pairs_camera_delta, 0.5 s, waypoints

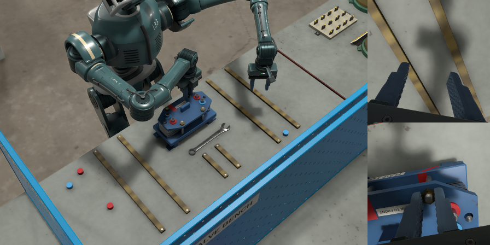R 17 -120 1871, 0 61 79, 74 -53 41, 17. L 316 -148 1874, 1 61 79, -100 2 -1, 52. Base. Camera 2364, 0 -61 -80

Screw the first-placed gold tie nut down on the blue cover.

R: position x=+0 y=+0 z=+0 rotation rx=+0.5 ry=+38.5 rz=+50.0 grip=-17 | L: position x=+0 y=+0 z=+0
